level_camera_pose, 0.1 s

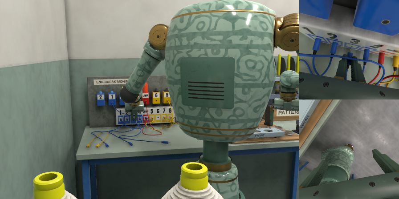R 634 337 1250, 0 100 0, 89 0 -45, 110. L -103 400 1671, -7 87 48, 99 0 14, 11. Base. Camera 470, 0 17 99, 100 1 0
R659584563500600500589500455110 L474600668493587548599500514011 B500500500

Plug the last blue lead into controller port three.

R659584562 L474600670493587548599500514000
